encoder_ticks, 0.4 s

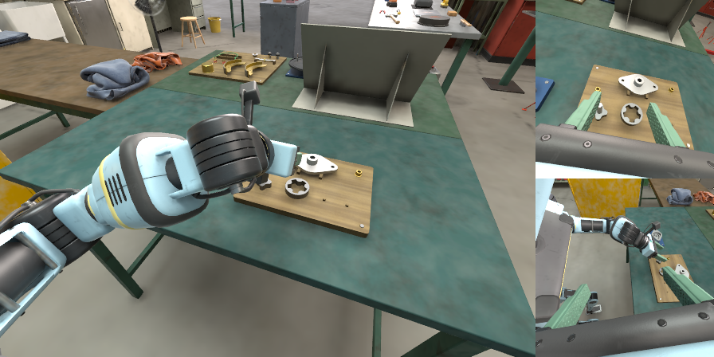R joints 114 48 -21 120 -57 91 -6, 345 -166 397, 14 81 -57, 98 -4 19, 110. L joints 91 27 -56 121 -155 93 58, 580 82 140, 81 -15 -56, -17 -99 2, 70. Torso joints 375. Camera 207 18 423, 72 16 -68, 22 -98 0
3346,2598,1813,3410,1403,3080,1976,110,3085,2352,1409,3424,279,3111,2709,70,375

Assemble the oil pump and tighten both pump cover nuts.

3349,2597,1813,3409,1403,3080,1977,110,3169,2284,1238,3303,243,3115,2864,70,374
